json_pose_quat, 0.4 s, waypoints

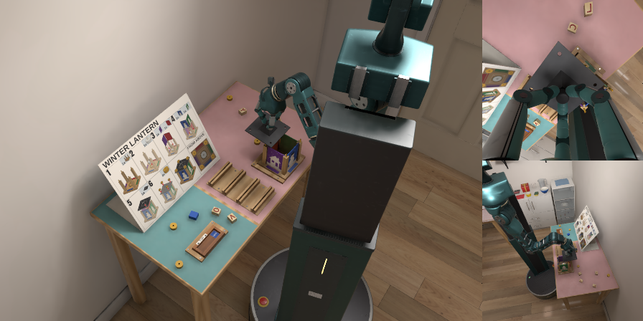R 264 311 204, 5 8 -100, -15 -98 -8, 15, tips 0 -15 152, 13 8 152, -15 9 152. Base. Camera -913 44 1469, 60 19 -78, 31 -95 1
{"arm": {"position": [0.264, 0.311, 0.204], "rotation": [0.041, -0.996, 0.078, -0.020], "gripper": 0.015, "thumb": [0.000, -0.015, 0.152], "index": [0.013, 0.008, 0.152], "middle": [-0.015, 0.009, 0.152]}, "base": [0.000, 0.000, 0.000]}

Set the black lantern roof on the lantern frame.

{"arm": {"position": [0.256, 0.296, 0.188], "rotation": [0.001, -0.997, 0.081, -0.002], "gripper": 0.000, "thumb": [0.000, 0.005, 0.140], "index": [-0.012, -0.007, 0.134], "middle": [0.010, -0.006, 0.134]}}
